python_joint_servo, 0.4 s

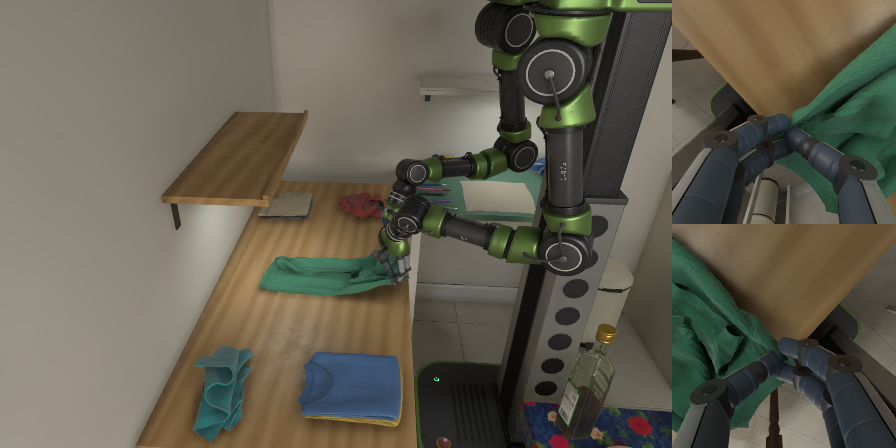R joints -24 -22 116 16 -61 158, 333 -76 75, -9 0 -100, -73 -68 6, 0, tips 0 -8 144, 12 3 147, -12 -4 143. L joints -23 -21 115 17 -62 156, 338 75 75, -9 0 -100, 71 -70 -7, 0, tips 0 8 144, 12 -4 147, -12 3 143. Torso joints 736. Base. Camera 395 1179 891, 8 -86 -51, -100 -9 -1
right.servo_j([-0.411, -0.379, 2.020, 0.285, -1.062, 2.756])
right.gripper.move(0.000)
right.move_thumb(0.000, -0.008, 0.144)
right.move_index(0.012, 0.003, 0.147)
right.move_middle(-0.012, -0.004, 0.143)
left.servo_j([-0.399, -0.361, 2.009, 0.302, -1.083, 2.727])
left.gripper.move(0.000)
left.move_thumb(0.000, 0.008, 0.144)
left.move_index(0.012, -0.004, 0.147)
left.move_middle(-0.012, 0.003, 0.143)
torso.move(0.736)
base.move(0.000, 0.000, 0.000)

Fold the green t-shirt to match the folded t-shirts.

right.servo_j([-0.419, -0.401, 2.149, 0.313, -1.235, 2.779])
right.move_thumb(0.000, 0.012, 0.132)
right.move_index(0.012, -0.016, 0.136)
right.move_middle(-0.012, -0.014, 0.137)
left.servo_j([-0.402, -0.385, 2.136, 0.334, -1.249, 2.747])
left.move_thumb(0.000, -0.013, 0.133)
left.move_index(0.012, 0.015, 0.136)
left.move_middle(-0.012, 0.015, 0.137)
